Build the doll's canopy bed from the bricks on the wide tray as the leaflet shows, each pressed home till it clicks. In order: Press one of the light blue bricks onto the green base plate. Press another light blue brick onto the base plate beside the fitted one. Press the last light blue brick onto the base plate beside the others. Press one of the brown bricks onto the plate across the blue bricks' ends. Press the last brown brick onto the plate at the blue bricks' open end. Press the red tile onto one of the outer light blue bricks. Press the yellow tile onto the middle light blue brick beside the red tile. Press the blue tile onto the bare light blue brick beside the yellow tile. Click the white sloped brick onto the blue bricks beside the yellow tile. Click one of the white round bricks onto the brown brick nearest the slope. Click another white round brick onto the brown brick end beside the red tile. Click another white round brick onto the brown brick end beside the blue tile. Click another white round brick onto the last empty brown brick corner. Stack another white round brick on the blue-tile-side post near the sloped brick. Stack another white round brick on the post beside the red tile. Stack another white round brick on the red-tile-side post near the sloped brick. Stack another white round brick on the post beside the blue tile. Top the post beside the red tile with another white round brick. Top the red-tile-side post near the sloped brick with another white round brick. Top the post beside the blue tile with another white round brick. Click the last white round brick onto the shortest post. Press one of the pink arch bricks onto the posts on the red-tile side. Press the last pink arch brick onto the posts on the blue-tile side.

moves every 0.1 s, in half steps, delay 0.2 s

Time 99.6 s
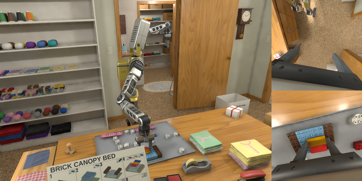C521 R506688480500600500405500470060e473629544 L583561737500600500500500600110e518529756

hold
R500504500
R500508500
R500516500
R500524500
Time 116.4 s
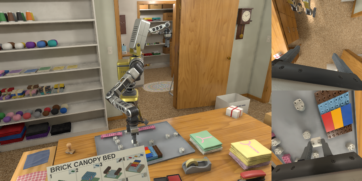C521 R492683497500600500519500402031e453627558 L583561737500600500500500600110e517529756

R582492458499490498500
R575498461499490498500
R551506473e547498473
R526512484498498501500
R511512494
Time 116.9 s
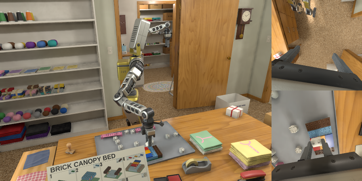C521 R514681486500600500529500404031e470623542 L583561737500600500500500600110e517529756

hold
R500500500
hold
hold
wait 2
R500512500
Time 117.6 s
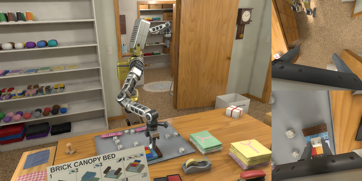C521 R518682484500600500530500404031e474624540 L583561737500600500500500600110e517529756

R501524502500498500500
R501528502
R500524500
R500514500
hold
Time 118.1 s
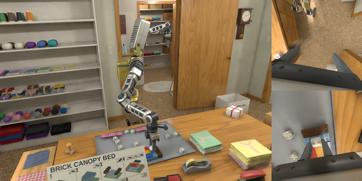C521 R518686484499600500530500405031e474625540 L583561737500600500500500600110e517529756

hold
R500500500
R500502500
R500506500
R500510500
R500516500
R500518500
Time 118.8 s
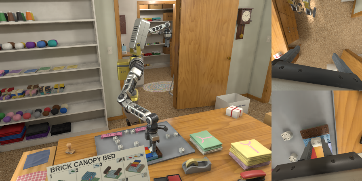C521 R518689484500600500530500405031e475625541 L583561737500600500500500600110e517529756

R500520500
hold
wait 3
R500508500
R500502500
R500500500
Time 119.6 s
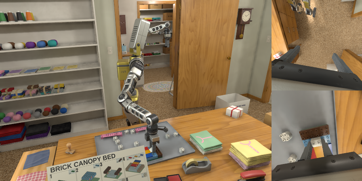C521 R518690484499600500531500405031e475626540 L583561738500600500500500600110e517529756

R500500500502500499510
hold
hold
hold
R500496500
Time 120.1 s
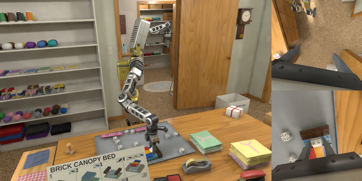C521 R518690484500600500531500405041e475625540 L583561737500600500500500600110e517529756

R500484500
R502470504
R517460525e488502506
R536462549e489510513
R551482568500498500500e494516514
R560500577500498500503e501520515
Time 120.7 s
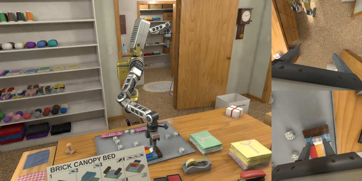C521 R520684486500600500530500405041e473625541 L583561737500600500500500600110e517529756

R563510582e508524516
R563510582e515522512
R561512583500498500500e519522510
R563512582e525522509
R561514579502498499500e530522509
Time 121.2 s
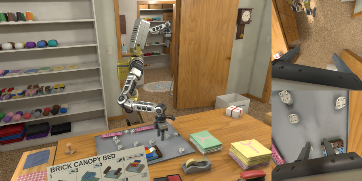C521 R536683507500600500531500405044e474630545 L583560737500600500500500600110e518529756

R555516571e530522509
R536522549502498499503
R518522527
R507514510
hold
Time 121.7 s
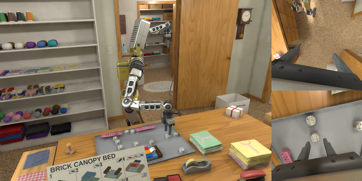C521 R550688526500600500533500406044e481636547 L583561737500600500500500600110e517529756

hold
hold
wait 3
R499516498
R497530499
R497532499
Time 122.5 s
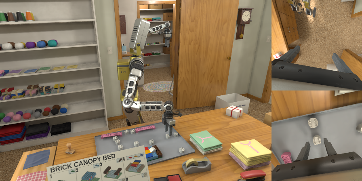C521 R551689527500600500533500406047e482636547 L583561737500600500500500600110e517529756

R499526498
R499516498
R500506500
hold
R500500500500500500475
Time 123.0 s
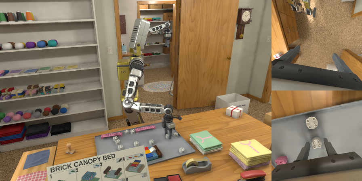C521 R551696527500600500533500406047e482638549 L583561737500600500500500600110e517529756

hold
hold
hold
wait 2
R500484500
R495466496
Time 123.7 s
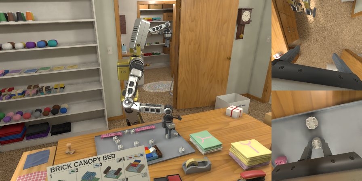C521 R551696527500600500533500406030e482638549 L583561737500600500500500600110e517529756

R478456475500502500500e485486492
R460454453e475482491
R446462435e469476489
R439472426500502500500e468474490
R437478422e472474490
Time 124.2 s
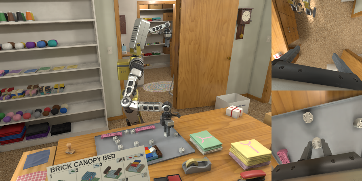C521 R546688522500600500532500405030e479635547 L583561737500600500500500600110e517529756

R437480422498502501500e477476490
R439482426e482478491
R443488433e488480490
R459502451
R477512473500502500500
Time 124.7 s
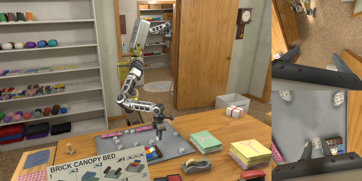C521 R531682503501600500531500405030e472628544 L583561737500600500500500600110e517529756

R492510488
hold
hold
hold
hold
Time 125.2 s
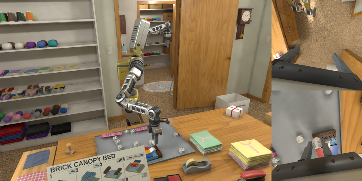C521 R523682494501600500530500405030e471626543 L583561737500600500500500600110e517529756

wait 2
R500512500
R500524500
R500528500
R501526502
R501516502
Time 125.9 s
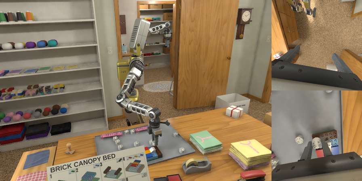C521 R523685494500600500530500405030e471627543 L583561737500600500500500600110e517529756

hold
hold
R500504500
R500510500
R500516500
R500520500
